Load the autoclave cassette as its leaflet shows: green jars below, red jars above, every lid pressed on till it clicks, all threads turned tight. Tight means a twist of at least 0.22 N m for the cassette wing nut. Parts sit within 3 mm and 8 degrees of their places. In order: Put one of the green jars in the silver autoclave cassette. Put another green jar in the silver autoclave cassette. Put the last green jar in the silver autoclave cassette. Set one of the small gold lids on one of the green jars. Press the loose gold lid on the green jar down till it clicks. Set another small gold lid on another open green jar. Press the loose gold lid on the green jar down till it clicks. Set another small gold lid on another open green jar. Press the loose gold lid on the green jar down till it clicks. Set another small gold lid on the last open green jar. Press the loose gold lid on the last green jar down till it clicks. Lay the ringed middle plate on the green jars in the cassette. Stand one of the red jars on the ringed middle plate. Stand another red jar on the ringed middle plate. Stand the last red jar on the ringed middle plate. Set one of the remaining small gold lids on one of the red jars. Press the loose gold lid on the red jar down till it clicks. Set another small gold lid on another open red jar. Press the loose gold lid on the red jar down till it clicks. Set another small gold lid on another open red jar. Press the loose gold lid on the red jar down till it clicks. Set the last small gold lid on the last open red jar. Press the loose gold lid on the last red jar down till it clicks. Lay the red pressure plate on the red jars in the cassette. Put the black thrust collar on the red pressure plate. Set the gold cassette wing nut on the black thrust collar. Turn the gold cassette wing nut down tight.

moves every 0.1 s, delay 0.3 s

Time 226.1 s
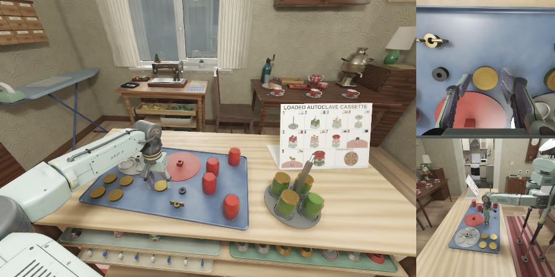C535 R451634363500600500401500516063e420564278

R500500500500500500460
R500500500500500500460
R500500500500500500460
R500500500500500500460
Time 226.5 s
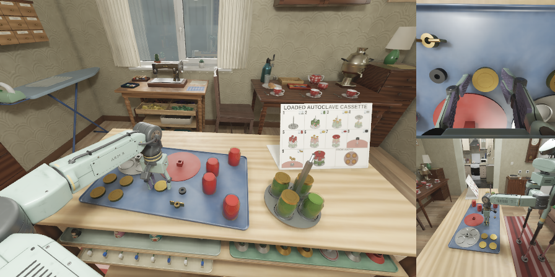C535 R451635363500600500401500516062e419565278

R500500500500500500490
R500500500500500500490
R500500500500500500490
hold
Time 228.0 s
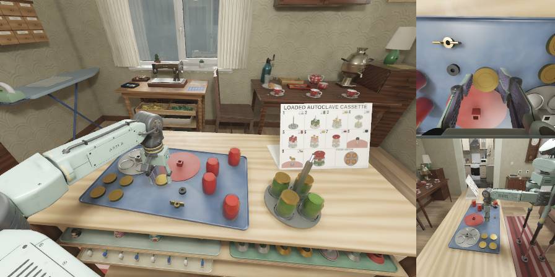C535 R457621361500600500401500516052e422556277

R555480481499498499500
R556482480499498499500e511499521
R555485480499498500500e512500524
R555487481500498500500e517492524
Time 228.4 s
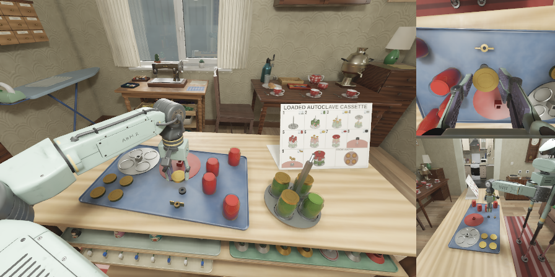C535 R479610353500600501401500515052e425552282

R556488481500498499500e520497529
R558489480499498499500e523500533
R556491481499498499500
R558491481500498499500e532495534
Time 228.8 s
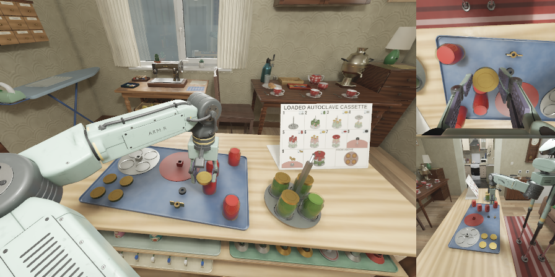C535 R503604345499600501401499512052e432550293

R558492482500498499500e536499536
R557493483500498500500e541497535
R558493484500498500500e547502536
R558493486500498499500e549500531
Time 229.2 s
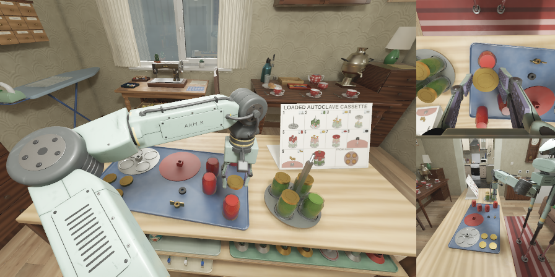C535 R528599336500600500400500508052e446548308

R559495489
R560496491500499499500e556503526
R557500496500498499500e555509523
R554505502e552504515
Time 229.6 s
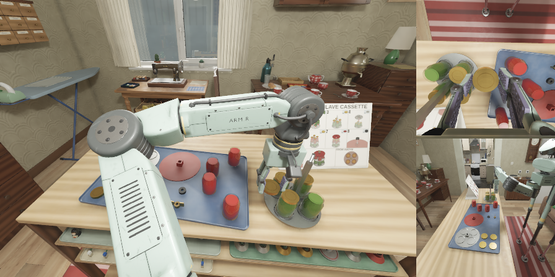C535 R554596330499600500400499505052e468547322

R548510507
R538513511
R527513512
R515510510
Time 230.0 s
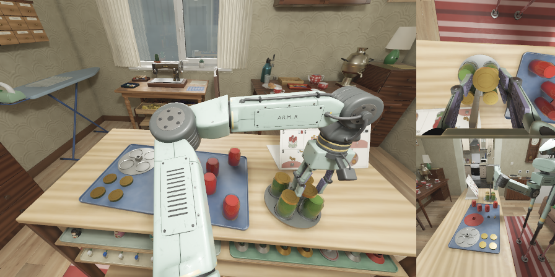C535 R578597329499600499400499504052e491549329

R506505506
R501501503
hold
hold
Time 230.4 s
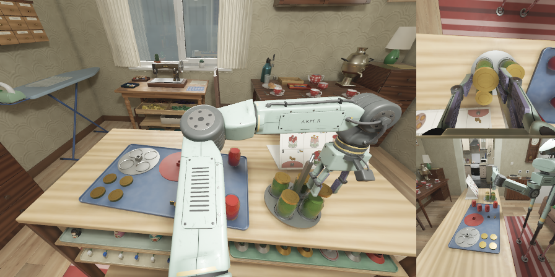C535 R588602333500600499400500504052e499552331

hold
hold
R500508500
R500516500
R500519501
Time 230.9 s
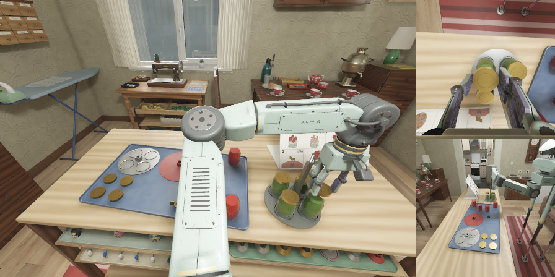C535 R588602333500600500400500504052e498552331

R500518501e499505502
R500514500
R499510500
R500506500
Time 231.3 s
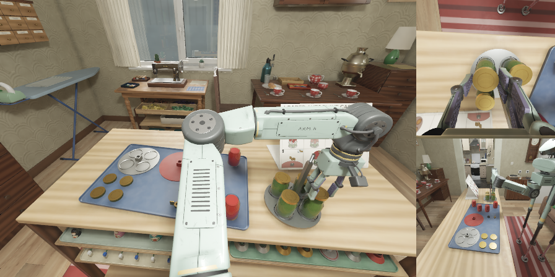C535 R588609333500600500400500504052e498555332

R500504500
hold
hold
hold
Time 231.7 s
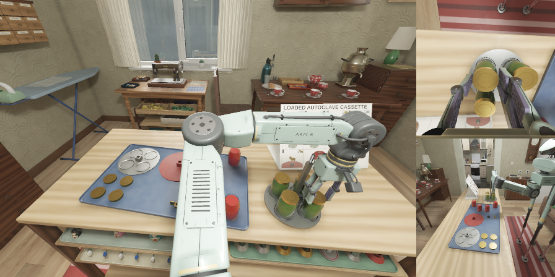C535 R588613333500600500400500504052e498557333

R500500500500500500510
R500500500500500500509
hold
hold
hold
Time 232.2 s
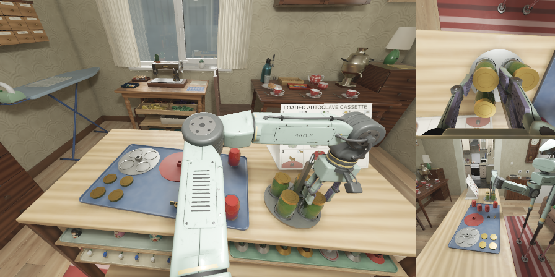C535 R588613333500600500400500504056e498557333

hold
R500498500
R500495500
R500493500
R500493500
